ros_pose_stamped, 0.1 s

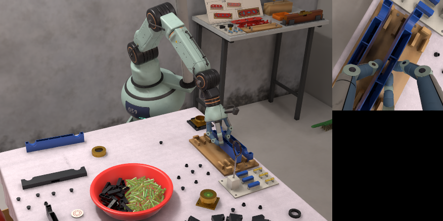R 315 591 55, 17 39 -91, 86 -51 -6, 18, tips 0 -18 147, 13 10 145, -13 10 146. Base. Camera 1807 1211 1068, -76 -44 -48, -51 86 1
pose: {position: {x: 0.3145, y: 0.5910, z: 0.0550}, orientation: {x: -0.853, y: -0.475, z: -0.172, w: 0.132}}
gripper: {position: 0.0178}
thumb: {thumb_x: 0.0000, thumb_y: -0.0183, thumb_z: 0.1475}
index: {index_x: 0.0126, index_y: 0.0101, index_z: 0.1452}
middle: {middle_x: -0.0127, middle_y: 0.0100, middle_z: 0.1456}
base: {forward: 0.0000, left: 0.0000, turn_left: 0.000}

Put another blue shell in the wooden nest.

pose: {position: {x: 0.3130, y: 0.5907, z: 0.0470}, orientation: {x: -0.852, y: -0.476, z: -0.168, w: 0.138}}
gripper: {position: 0.0033}
thumb: {thumb_x: 0.0000, thumb_y: -0.0086, thumb_z: 0.1435}
index: {index_x: 0.0082, index_y: 0.0049, index_z: 0.1426}
middle: {middle_x: -0.0076, middle_y: 0.0038, middle_z: 0.1426}
base: {forward: -0.0002, left: 0.0001, turn_left: 0.000}
